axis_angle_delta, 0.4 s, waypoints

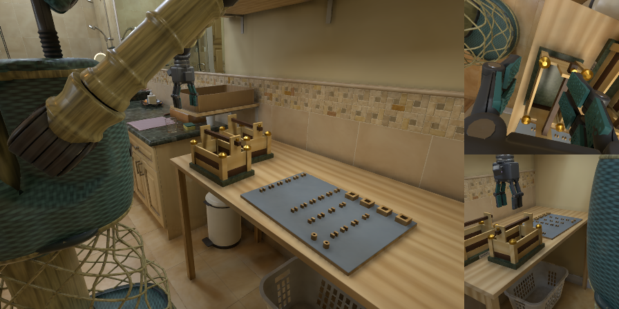R 423 257 298, 0 0 -100, 94 35 0, 64. Base. Camera 283 -859 491, 27 89 -36, 95 -30 -3

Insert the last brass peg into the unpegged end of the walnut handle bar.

done
